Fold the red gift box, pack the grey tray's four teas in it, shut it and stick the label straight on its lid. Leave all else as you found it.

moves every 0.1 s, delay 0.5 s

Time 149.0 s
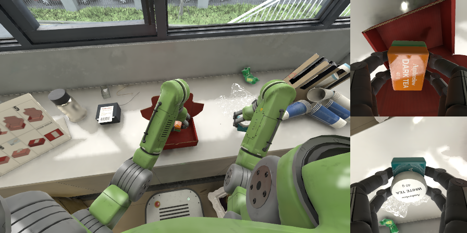C556 R585643333503599516402500520045t518470646i518531646m482531646r482470645e553619264 L503642336503599515403499525045t518530646i518469646m482469646r482530646e466617269 E492556

R489500499500490500500 L496501498500507500500
R480502500500480500500e498500498 L493503498500513500500t500467487i500549473m500550472e493498495
R474502500500474500500 L491503498500516500500
R473502501500473500500 L490503497500517500500
R473503501500474500500 L491504497500517499500
R473503501500474500500 L491504498500517499500
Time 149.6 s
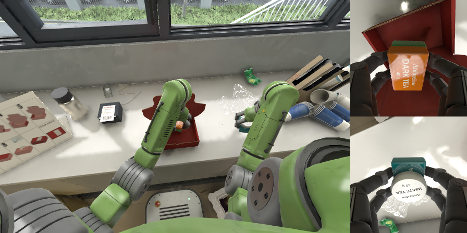C556 R585643333503599516402500518045t518470646i518531646m482531646r482470645e552619263 L503642336504599515404499527045t518530646i518469646m482469646r482530646e465617269 E493556

R473503500500474500500 L491504498500517500500
R472503500500474501500 L491504497500517500500
R471502501500473501500 L491504498501517500500
R471503501500473500500 L492503498501517500500
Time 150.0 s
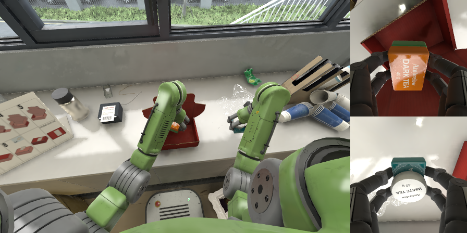C556 R575645334498599515401500483045t518470646i518531646m482531646r482470645e550620261 L500645336507599514412500548045t518530646i518469646m482469646r482530646e462617267 E493556

R469504501500474500500 L492504498500517500500
R467504501500474500500 L492504498500517500500
R464504501500474501500 L493504498500517500500
R462505501501474501500 L493504498500517500500
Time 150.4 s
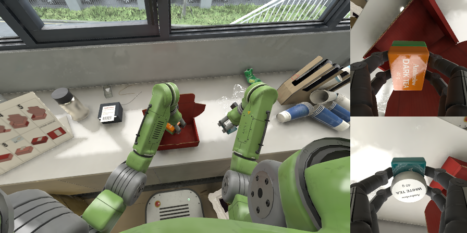C556 R564647335492599513415500448045t518470646i518531646m482531646r482470645e549619260 L497646335511599511426500568045t518530646i518469646m482469646r482530646e460618265 E493556

R461505501501474501500 L494504499500517500500
R461506501500474500500 L494505499500517500500
R463506501500474500500 L493508500500517500500
R465506501500474501500 L492514501500517500500
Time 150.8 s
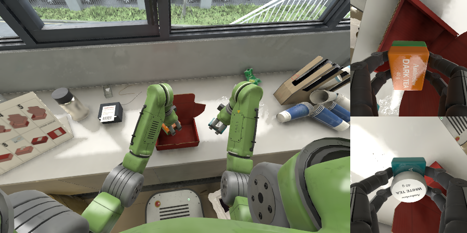C556 R551649336488599509440500420045t518470646i518531646m482531646r482470645e547617260 L494649335513599509445500584045t518530646i518469646m482469646r482530646e458617264 E493556

R464508502501477501500e494495508 L494523502500516500500
R462513502501482501500e493499508 L498530504500515500500e498505501
R463525503501487501500e496503504 L500534503500509500500e499510500
R468537503500490500500e493519507 L500535501e500507499
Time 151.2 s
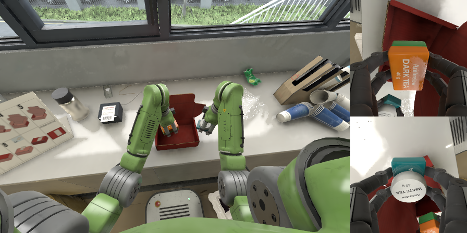C556 R535652337486599504473500404045t518470646i518531646m482531646r482470645e545617263 L492651335515599505467500594045t518530646i518469646m482469646r482530646e457617264 E493556

R479548502 L500536500
R492551501501499501500 L500535499501500499500
R499542499 L500530499
R501528499 L500523498
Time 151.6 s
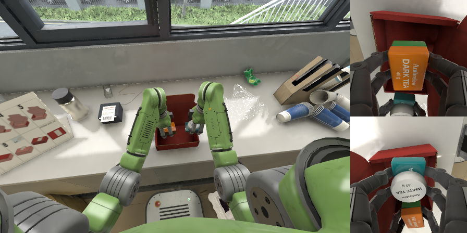C556 R520657338485599499503500400045t518470646i518531646m482531646r482470645e542617266 L490662336515599501489501599045t518530646i518469646m482469646r482530646e457620265 E493556

R501513499 L500512498
hold
hold
hold
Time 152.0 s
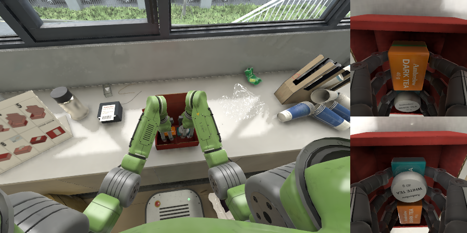C556 R513674339485599497511499401045t518470646i518531646m482531646r482470645e542625266 L490674337516599501490501600045t518530646i518469646m482469646r482530646e456622263 E493556

hold
hold
L500499500
L501500500
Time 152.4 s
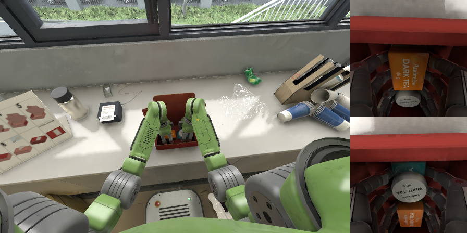C556 R513679339484599498510500401045t518470646i518531646m482531646r482470645e542626266 L490679337516599501490500599045t518530646i518469646m482469646r482530646e456624263 E493556

hold
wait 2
R500500499t500518495i500471491m500473491r500526492 Lt500482495i500528491m500528490r500474492
Rt500501500i500499500m500499500r500501500 L500500499t500499500i500501500m500501500r500499500
Rt500499500i500501500m500501500r500499500 Lt500501500i500499500m500499500r500501500
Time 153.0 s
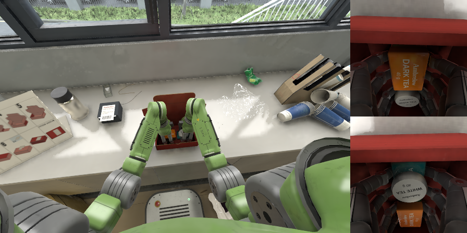C556 R513679339484599498510500400045t518470646i518531646m482531646r482470645e542626266 L490679337516599501490500599045t518530646i518469646m482469646r482530646e456624263 E493556

Rt500499500i500501500m500501500r500499500 Lt500501500i500499500m500499500r500501500
Rt500499500i500501500m500501500r500499500 Lt500501500i500499500m500499500r500501500
Rt500498500i500502500m500502500r500498500 Lt500502500i500498500m500499500r500502500
Rt500494500i500506500m500506500r500494500 Lt500506500i500494500m500494500r500507500
Rt500494500 Lt500506500
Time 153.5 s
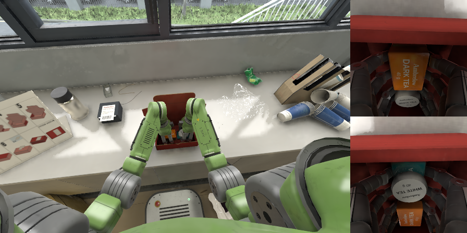C556 R513679339484599499510500400048t518469646i518532647m482532646r482468646e542627266 L490679337516599501490500599048t518532646i518468646m482468646r482531646e456624263 E493556

Ri500504500 Lt500504500m500496500r500504500
Ri500501500m500502501r500498501
R500498500 L499498499
R500495500 L499495499
R500482499 L500482499
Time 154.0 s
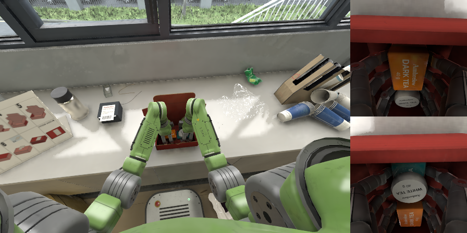C556 R513680339484599498510500400057t518464646i518537647m482536646r482464646e542627266 L490680337516599501490500599057t518536646i518463646m482463646r482536646e456624263 E493556

R500462499 L500462499e502492505
R503448499 L497448498
R509445499 L491445497
R522455498499501501500 L478455494500499499500
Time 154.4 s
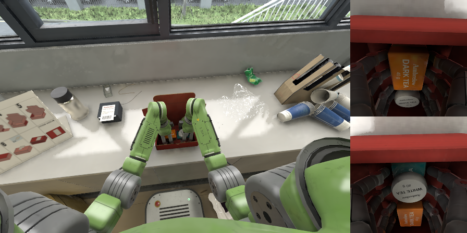C556 R513679339484599498510500400062t518461646i518539647m482540647r482460647e542626266 L490679337516599501490500599062t518539646i518461646m482461646r482539646e456623263 E493556

R538471499499504502500 L462470490500496498500
R551485499499506503500 L450485487500494496500
R557491499499506504500 L444492486500493496500
R558494499500505504500 L443495486500494496500
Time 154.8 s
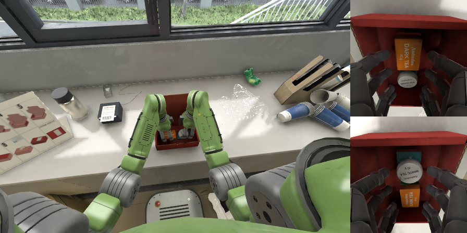C556 R514662339484599499510501400062t518461646i518539647m482539647r482461647e542620267 L489662336516599502490500599062t518539646i518461646m482461646r482539646e456619264 E493556

R558495499500506504500e512497503 L444495485500494497500
R558495499500506503500e513497506 L444495485500494497500e494497491
R558495500500506503500 L443495486500494497500
R546496499499504502500 L455496489500496498500
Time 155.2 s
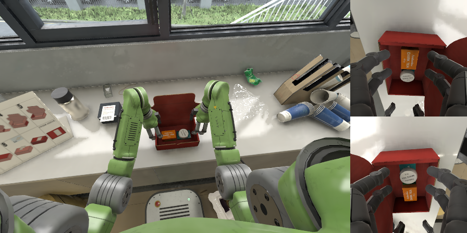C556 R533653339479598500503500400062t518461646i518539647m482539647r482461647e546614265 L471653333521598504483499598062t518539646i518461646m482461646r482539646e450617257 E493556

R524498499 L476499493500498499500
R506499499
hold
L500499499
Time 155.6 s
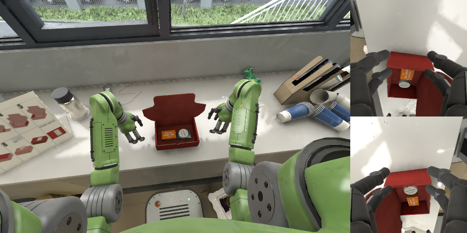C556 R556652339473596502495501400062t518461646i518539647m482539647r482461647e551613267 L448651328526596507474500597062t518539646i518461646m482461646r482539646e445616252 E493556

hold
R500499499
R500494499e500496500 L500495499e500495500
R500486499e500488500 L500487499e500487500
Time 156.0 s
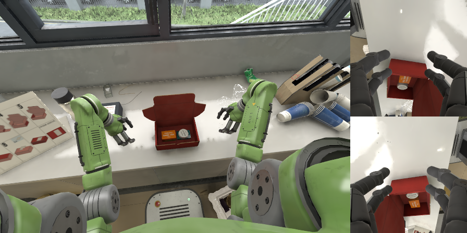C556 R562651339472596502493500400062t518461646i518539647m482539647r482461647e553611268 L442651326527596508473500596062t518539646i518461646m482461646r482539646e444615251 E493556

R500478499e500480500 L500478499e500479501
R500473498e500474500 L499473498e500475501
R500471499e500473500 L499471499e500473501
R500472499e500473500 L500472499e500474501
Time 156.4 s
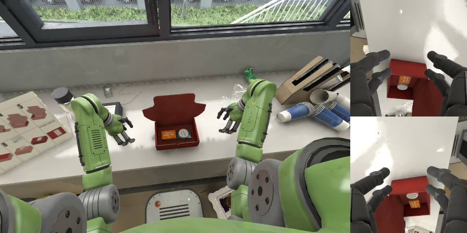C556 R562651338473596502493500400062t518461646i518539647m482539647r482461647e553611268 L442651326527596507473500596062t518539646i518461646m482461646r482539646e444615251 E493556

R500477499e500477500 L500477499e500476500
R500484499e500483499 L500484499e501482499
R500493499e499492499 Le501491499
hold
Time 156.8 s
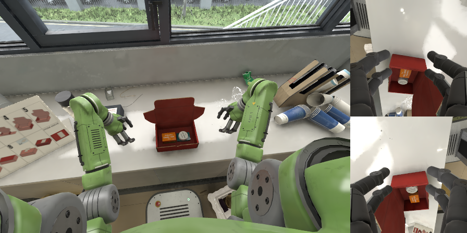C556 R562650339473596502493500400062t518461646i518539647m482539647r482461647e553610268 L442650326527596508473500596062t518539646i518461646m482461646r482539646e444614251 E493556

hold
hold
hold
Lt500501501i500500501r500501501
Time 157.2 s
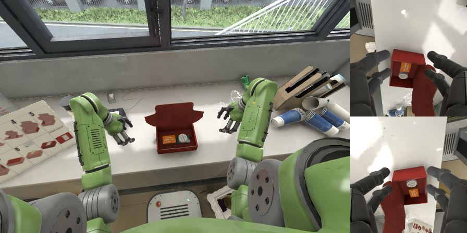C556 R562650339473596502493500400062t518461646i518539647m482539647r482461647e553610268 L442650326527596507473500596062t518539646i518461646m482461646r482539646e444614251 E493556

Lt500507502i500493502m500493502r500507502
Lt500519503i500481503m500481503r500519503
Lt500525501i500472501m500471501r500528501
Lt500528497i500473498m500473498r500527498
Lt500518497r500518497
Lt500510498m500492498
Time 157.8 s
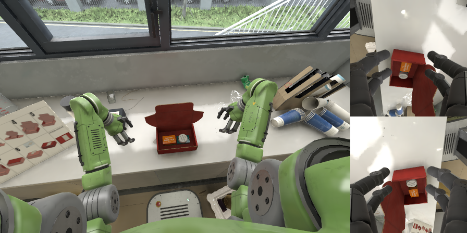C556 R562650338473596502493500400062t518461646i518539647m482539647r482461647e553610268 L442650326527596507473500596066t518541647i518459647m482460647r482541647e444614251 E493556

Lr500503499
Lt500499500
Rt500499501i500501500
Rt500493502i500507501m500507501r500493501
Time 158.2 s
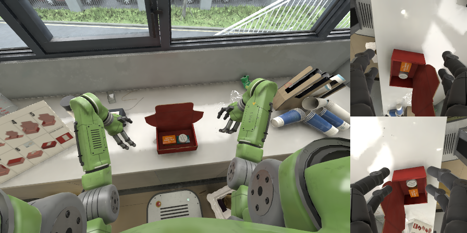C556 R562650338473596502493500400062t518461646i518539647m482539647r482461647e553610268 L442650326527596507473500596126t518572647i518429647m482429647r482571647e444614251 E493556

Rt500482503i500519502m500519502r500481502
Rt500472501i500529501m500529501r500471501
Rt500473498i500527498m500527498r500473498
Rt500484497
Rt500493498i500508498
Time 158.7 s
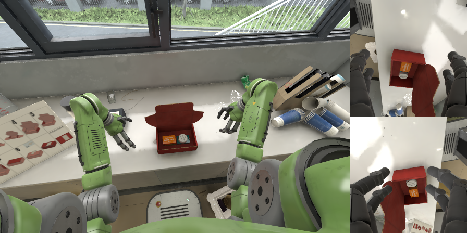C556 R562650338473596502493500400063t518460647i518539647m482540647r482460647e553610268 L442650326527596508473500596126t518574647i518427647m482426646r482574647e444614251 E493556

hold
hold
R500500500t500501500i500498500m500499500r500501500 Lt500499500i500501500m500501500r500499500
R499502503500500501500t500510500i500492500m500494500r500507500 L499502503500501499500t500494500i500506500m500507500r500494500
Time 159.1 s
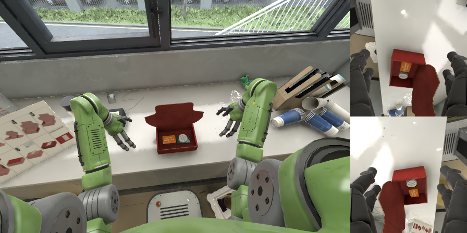C556 R562650338473596502493500400123t518430648i518569647m482569648r482431648e553610268 L442650326527596507473500596126t518573647i518427647m482426646r482574647e444614251 E493556

R499504506500499502500t500513500i500487500m500488500r500512500 L498504506t500488500i500512500m500512500r500488500
R499505508501499502500t500511500i500488500m500488500r500512500 L498506509501501498500t500489500i500512500m500512500r500488500
R499505509501499502500t500507500i500488500m500489500r500511500 L498506509501502498500t500491500i500511500m500511500r500489500
R498505508501499502500t500506500i500488500m500489500r500512500 L498505508501502498500t500494500i500511500m500511500r500489500
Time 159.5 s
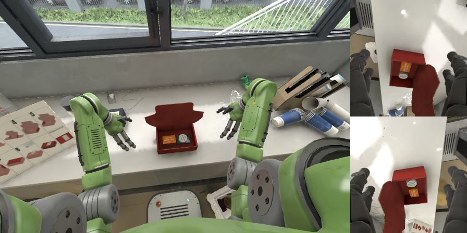C556 R562650338473596502493500400126t518426646i518574646m482573646r482427646e553610268 L442650326527596507473500596126t518573647i518427647m482426646r482574647e444614251 E493556

R499505508500498502500t500505500i500488500m500488500r500512500 L499505507t500495500i500511500m500512500r500489500
R499506507500498502500t500505500i500488499m500489500r500512500 L499506508501501498500t500495500i500511500m500511500r500489500
R499505508t500507499i500488493m500488495r500512494 L498505508501502498500t500493500i500511496m500512496r500489497
R498506508501499502500t500508500i500487489m500488491r500512490 L498505508501502498500t500492500i500511492m500512491r500489492
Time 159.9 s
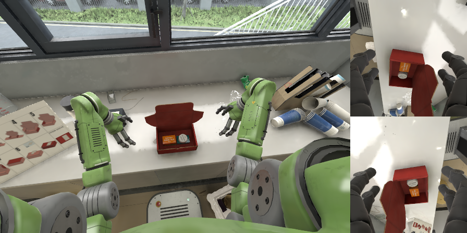C556 R562652341471596502494500400105t518439647i518560646m482561647r482440647e554612271 L442652329529595507474500597106t518561647i518439647m482439647r482561647e443615254 E493556

R498505508501499502500t500509499i500487486m500488485r500512485 L499505508501502498500t500491500i500512487m500513486r500488487
R498505508500499502500t500509495i500489490m500489488r500511489 L499506508t500491497i500512488m500511488r500488487
R497505508500498502500t500509492i500490495m500489493r500510494 L499505509501501498500t500491492i500511491m500510492r500489491
R496505508501498502500t500509489i500491499m500489498r500510498 L501505509501502498500t500491489i500510496m500510497r500489496
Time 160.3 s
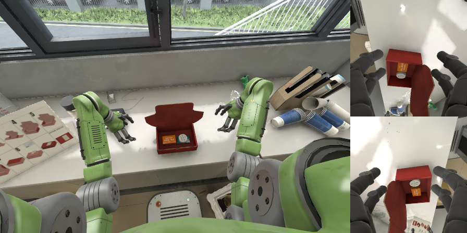C556 R561655345468595501497500400084t518446647i518546646m482547647r482454647e555613275 L441655333531595507477500597086t518554647i518452647m482452647r482548647e442616258 E493556

R496504508501498502500t500512488i500495499m500494499r500506499 L501504509501502498500t500489487i500509499m500506499r500491499
R495504508501499502500t500510492i500496500m500495500r500505500 L502504508501502498500t500490491i500505500m500505500r500495500
R495504507500499502500t500508496 L503504508t500492495i500503500m500503500r500497500
R494504506500498501500t500506499m500498500 L504504508501502499500t500494499
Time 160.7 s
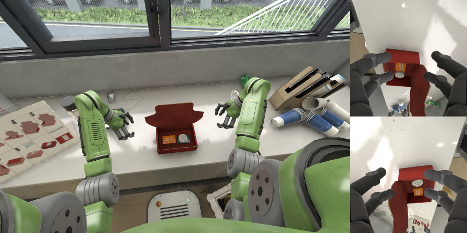C556 R560657349465594500498499400055t518458644i518529631m482531632r482470632e556614278 L441657337534594507479501598058t518543645i518468633m482469632r482532633e441617261 E493556

R493503506500498501500t500505500i500499500r500501500 L504504508501502499500t500494500i500501500
R492502507501498501500t500504500i500499499m500499499r500501499 L505502508501502499500t500496500
R492502507t500504499i500495498m500495498r500505498 L505502508500502499500t500496498i500504498m500504498r500496498
R492502506500498501500t500500499i500499500m500499500r500501500 L506502507500502499500t500498500i500501500m500501500r500499500
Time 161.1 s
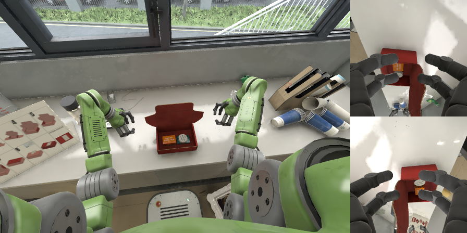C556 R559659352462593500501500400035t518471631i518522631m482523631r482478631e557615281 L442659341537593506482500598036t518529631i518478631m482477631r482523631e440618265 E493556

R491501505500498502500t500501500i500501500m500501500r500499500 L507502507t500498499i500503499m500503499r500497499
R491501505t500500501i500502501m500502501 L507501507501501499500t500500501i500498501m500498501r500502501
R492501505501499501500 L507501507501502498500
R491501505500498501500 L507501507
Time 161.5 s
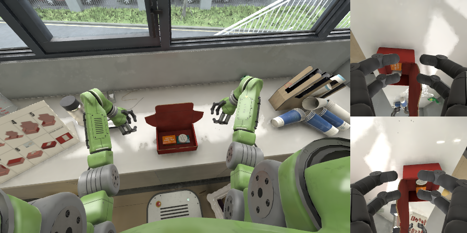C556 R556661356461592499504500400028t518477631i518521630m482521630r482479630e557616284 L444661344538592506485500599028t518523631i518479631m482479631r482521631e440618268 E493556

R491501505500498501500 L507502507500502499500i500499500
R491501505500498501500 L507502507500502499500
R492502504 L507501506
R494501502501499501500 L504500503501501499500
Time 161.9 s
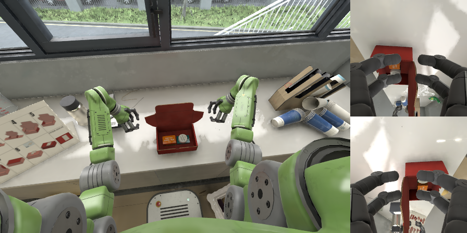C556 R552662358459591498506500400026t518479630i518521630m482521630r482479630e557616286 L447662348540592505487500599025t518521630i518480630m482480630r482520630e440618271 E493556

hold
hold
hold
R500499499 L500500499
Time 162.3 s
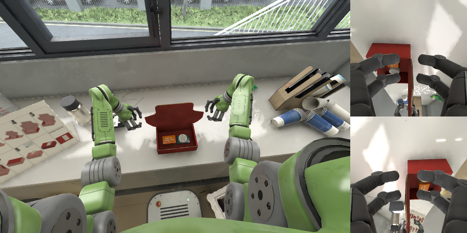C556 R549663361458591496509500400026t518479631i518521631m482521631r482479630e556616289 L450663351542591503490501599027t518521631i518479631m482479631r482521631e440618274 E493556

hold
R492499499t500502500i500499500m500499500r500501500 L509500501t500498499i500502499m500502499r500498499
R478500497499500500500 L523500502t500496498i500505498m500505498r500495498
R467500495t500501500 L534500503t500498499i500501499m500502499r500498499
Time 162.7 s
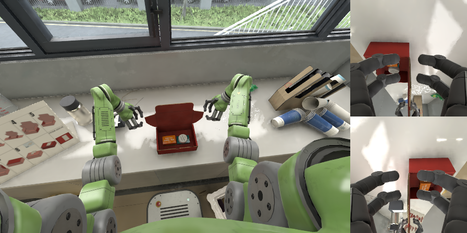C556 R548663361458590497510501400026t518479631i518521631m482521631r482479630e556616289 L451663351542591504491500600027t518521631i518479630m482479631r482521631e440618274 E493556

R463500494 L538499504t500497499i500504499m500504499r500496499
R471499495500500500500t500504500i500495500m500495500r500504500 L530499503t500497501i500503501m500503501r500497501
R485500497 L516500501m500503501r500497501
R496499499500500500500t500504500i500495500m500495500r500504500 Lt500497501i500503501m500503501r500496501
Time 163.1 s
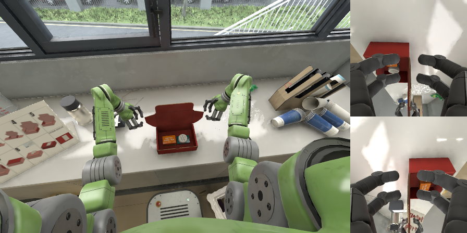C556 R546663361458591497509501400025t518480631i518520631m482520631r482479630e554617288 L453663352542591504490500600025t518520630i518479630m482479630r482521630e441619274 E493556

Rt500503500i500495500m500495500r500504500 L500499499500499500500t500497501i500504501m500504501r500496501
Rt500503500i500495500m500495500r500504500 L499499499t500497500i500504500m500504500r500495500
Rt500503500i500495500m500495500r500504501 Lt500496500i500505500m500505500r500495500
Rt500504500i500495500m500495500r500504501 Lt500496500i500505500m500505500r500495500
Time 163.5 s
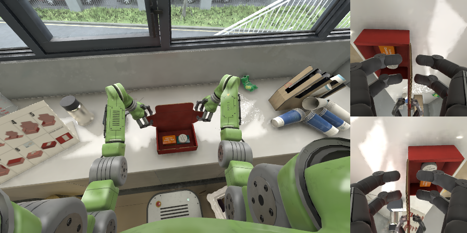C556 R533663360458591496509499400020t518482631i518518631m482518631r482482630e550619287 L466663353542591504491500600017t518516630i518484630m482484630r482516630e445620275 E493556

Rt500504500i500495500m500495500r500505500 Lt500496500i500505500m500505500r500495500
Rt500504500i500495500m500495500r500505500 Lt500496500i500505500m500505500r500495500
Rt500504500i500495500m500499500r500505500 Lt500496500i500505500m500505500r500500499
Rt500499500i500500499m500501500r500505500 Lt500497498i500506497m500506497r500493496
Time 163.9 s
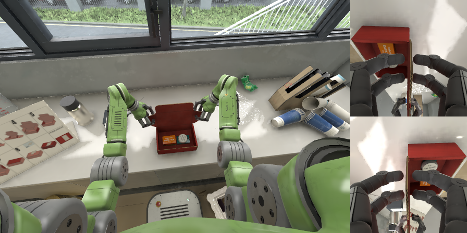C556 R533663360458591495510499400010t518486631i518512631m482512631r482486630e550619287 L467663353542591504490500599009t518513631i518488630m482488631r482512631e445620275 E493556

Rt500507494i500488492m500488492r500511492 Lt500490491i500517487m500517487r500481486
Rt500514488i500478482m500476482r500521482 Lt500483485i500525477m500526477r500472477
Rt500520484i500471474m500470474r500527474 Lt500482484i500527475m500528474r500471474
Rt500518486i500472475r500528475 Lt501482485r500471475
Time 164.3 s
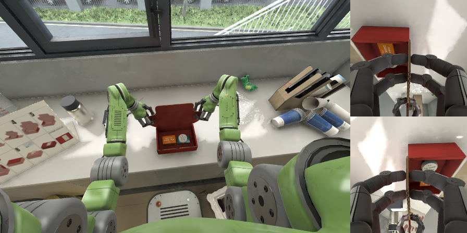C556 R533663360458591495510499400000t518491631i518507631m482508631r482491631e550619287 L467663354542591504490500599000t518508631i518493631m482493631r482508632e445620275 E493556

Rm500472475
R500499497500506500500 L500499497501494500500
R500499494500518500500 L501499494501482500500
R500499491500527500500 L502499491500473500500
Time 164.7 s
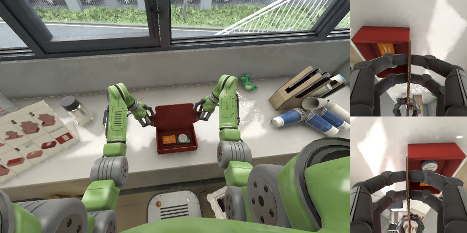C556 R533663360458591495510499400000t518492629i518506630m482506630r482492630e550619287 L467663353542591504490500599000t518507630i518493630m482493630r482508630e445620275 E493556

R499498489501531500500 L503499489500470500500
R498498489500531500500 L504499490500469500500
R497499490500531500500 L505500491500469500500
R496500492500531500500 L505500493500469500500
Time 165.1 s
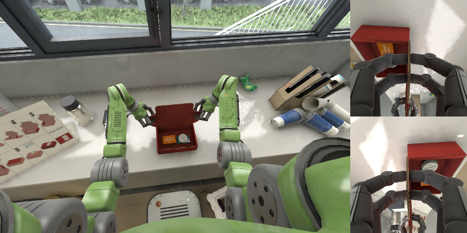C556 R532663359458591500499499400000t518492630i518506630m482506630r482492630e550621283 L467663353541591509479500598000t520507630i518493630m482493630r482508630e446622271 E493556

R495500492500531500500 L506500493500469500500
R494499493500531500500 L507500494500469500500
R494499493500532501500 L507500495500469499500
R493499493500531501500 L508500495500469499500
